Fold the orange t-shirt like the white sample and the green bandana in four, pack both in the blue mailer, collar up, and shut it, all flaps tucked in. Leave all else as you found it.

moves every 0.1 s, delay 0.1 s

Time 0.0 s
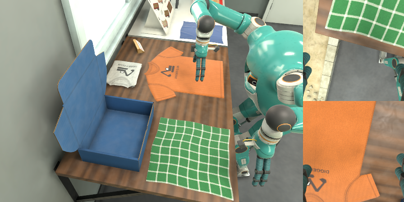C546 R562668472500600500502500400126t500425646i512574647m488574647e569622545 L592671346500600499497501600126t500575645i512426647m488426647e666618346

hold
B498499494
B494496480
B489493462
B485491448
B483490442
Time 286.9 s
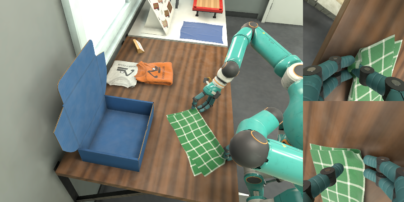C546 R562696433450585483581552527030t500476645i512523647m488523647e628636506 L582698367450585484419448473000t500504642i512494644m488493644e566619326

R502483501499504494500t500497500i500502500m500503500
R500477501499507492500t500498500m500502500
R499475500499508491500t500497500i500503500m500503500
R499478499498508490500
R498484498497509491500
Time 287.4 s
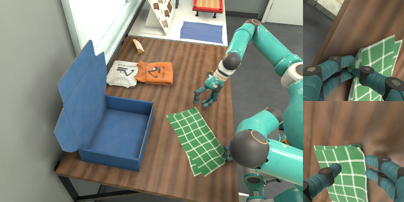C546 R564686434458590486588544518037t500472645i512526647m488526647e627632505 L582698367450585484419448473000t500504642i512494644m488493644e566619326

R498490496497510493500t500499500i500502500m500501500
R497494494498511494500i500501500m500501500
R495495491498512494500e484494489
R494496488497512494500
R493496485497512494500t500499500 L500499500
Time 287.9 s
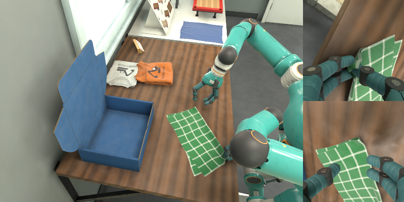C546 R562681431469594488595531498040t500471645i512528647m488528647e620630501 L582698367450585483419448473000t500504642i512494644m488493644e566619326

R492496483497511494500
R491496481497511494500
R490497478497512495500
R490497477497512495500i500501500m500501500
R490497476497511494500
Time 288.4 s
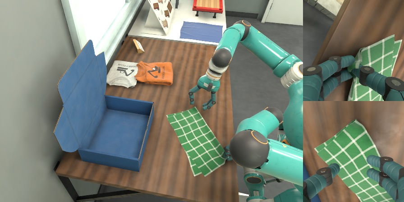C546 R558679421477597488595520475041t500470645i512528647m488528647e609629492 L582698367450585483419448473000t500504642i512494644m488493644e566618326

R490498475497511494500
R490498474497512495500
R490498474497512495500t500499500i500501500e482497476
R491499474497511494500e484495476
R491499475497511494500
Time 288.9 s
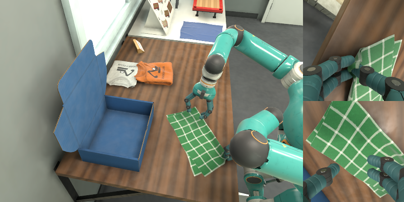C546 R553677408484598487588508454042t500470645i512529647m488529647e598628480 L582698367450585483419448473000t500504642i512494644m488493644e566619326

R492499475497512495500
R493500475497512495500
R494500476498512495500
R496500476498512496500
R498501475498512497500
